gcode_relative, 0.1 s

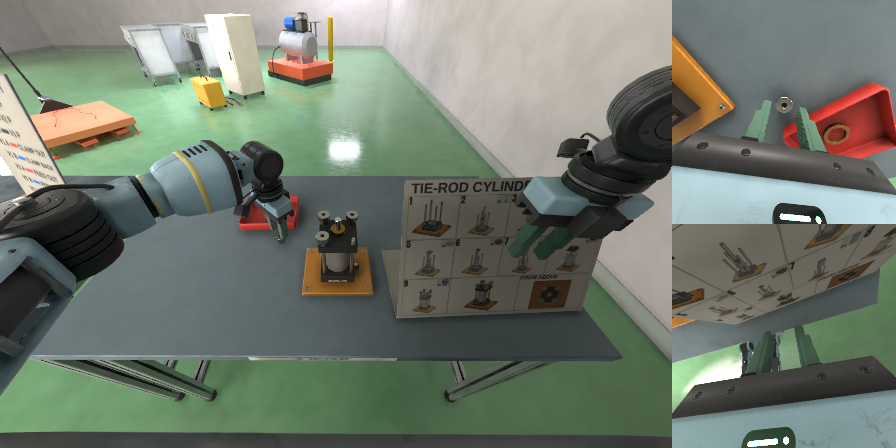R 417 -309 220, 1 1 -100, -9 -100 -1, 30. L 619 161 53, 0 0 -100, 69 73 0, 36. Base. Head 0 45. Camera 191 0 503, 71 0 -71, 0 -100 0

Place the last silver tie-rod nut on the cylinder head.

T2 G91 G1 X-0.3 Y-0.2 Z-6.3
